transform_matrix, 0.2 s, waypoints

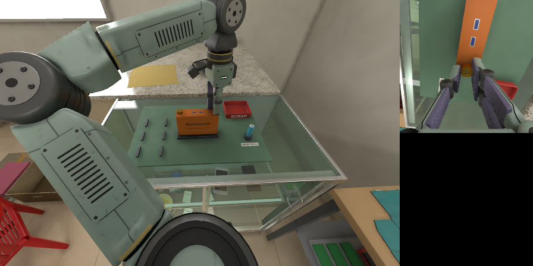R 633 -72 138, 0 0 -100, 98 20 0, 18. Base. Head -3 47. Camera 236 -4 433, 69 -3 -73, -5 -100 0
matrix: -0.196 0.981 -0.001 0.633 0.981 0.196 -0.003 -0.072 -0.003 -0.001 -1.000 0.138; gripper: 0.018
base: 0.000 0.000 0.000
head: -0.045 0.813

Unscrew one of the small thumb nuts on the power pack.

matrix: -0.180 0.984 -0.001 0.633 0.984 0.180 -0.003 -0.072 -0.003 -0.001 -1.000 0.138; gripper: 0.015
head: -0.046 0.811
